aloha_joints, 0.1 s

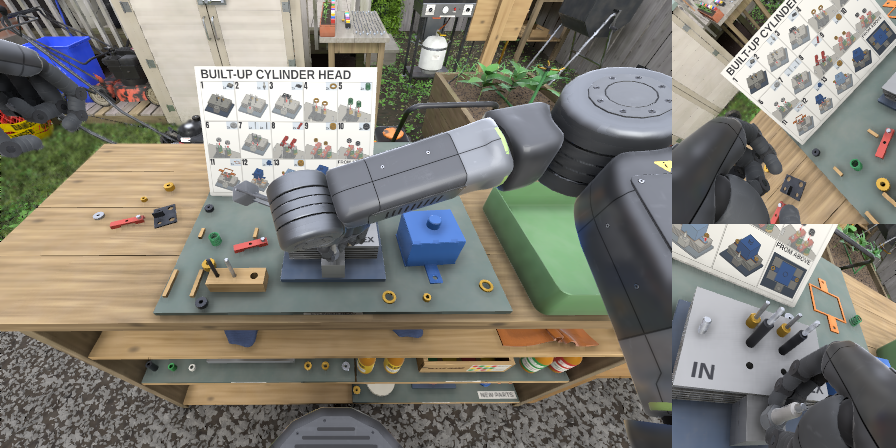R joints 105 10 -101 114 70 -99 128, 379 4 92, -1 1 -100, 90 -43 -1, 13, tips 14 32 124, 24 61 125, 6 59 125, -10 43 56, -22 42 51. L joints 121 75 -76 112 98 -93 25, 366 332 321, -1 1 -100, -97 26 1, 17, tips 17 -24 106, 17 -70 108, 6 -44 74, -10 -40 66, -22 -39 59. Torso joints 272. Base. Head 0 45. Camera 71 0 494, 68 0 -73, 0 -100 0
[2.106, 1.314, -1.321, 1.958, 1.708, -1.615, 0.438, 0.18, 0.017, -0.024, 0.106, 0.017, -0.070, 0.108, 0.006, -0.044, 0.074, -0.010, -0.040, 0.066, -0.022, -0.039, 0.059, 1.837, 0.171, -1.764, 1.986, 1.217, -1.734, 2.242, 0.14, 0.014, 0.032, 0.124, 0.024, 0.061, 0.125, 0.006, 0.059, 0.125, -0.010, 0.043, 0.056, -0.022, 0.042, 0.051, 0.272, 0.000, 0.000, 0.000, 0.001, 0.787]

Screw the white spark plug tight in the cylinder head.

[2.094, 1.314, -1.315, 1.959, 1.704, -1.613, 0.439, 0.18, 0.017, -0.024, 0.106, 0.016, -0.070, 0.108, 0.006, -0.044, 0.074, -0.010, -0.041, 0.066, -0.021, -0.039, 0.059, 1.925, 0.012, -1.867, 1.767, 1.523, -1.801, 2.620, 0.00, 0.018, 0.048, 0.119, 0.022, 0.052, 0.122, 0.006, 0.053, 0.122, -0.010, 0.043, 0.056, -0.021, 0.041, 0.052, 0.273, 0.000, 0.000, 0.000, 0.001, 0.787]
